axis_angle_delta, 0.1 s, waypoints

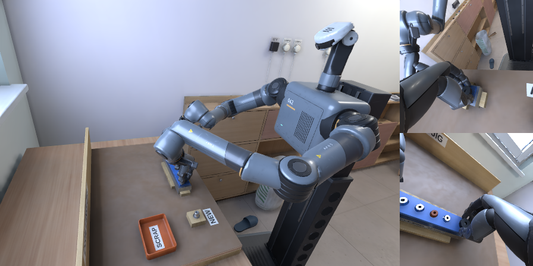R 596 -152 100, 0 0 -100, 100 -4 0, 20, tips 17 29 123, 25 67 125, 6 65 124, -13 42 57. L 562 38 98, -1 0 -100, 57 82 -1, 20, tips 17 -30 123, 25 -65 124, 6 -67 124, -13 -42 57. Base. Camera 711 678 637, -25 -85 -46, -97 22 12

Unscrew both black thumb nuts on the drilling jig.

right position: 0.0 0.1 0.1; rotation: 0.00 0.00 1.00 27.2; gripper: 0.5; thumb: 0.1 0.9 -0.2; index: -0.1 -0.7 -0.2; middle: 0.0 -0.2 -0.1; ring: 0.0 0.1 -0.1
left position: 0.0 -0.2 0.1; rotation: 0.02 0.00 1.00 26.6; gripper: 0.5; thumb: 0.1 -1.1 -0.3; index: 0.0 0.5 -0.2; middle: 0.0 0.7 -0.2; ring: 0.0 0.0 0.0
base: 0.0 0.0 0.0
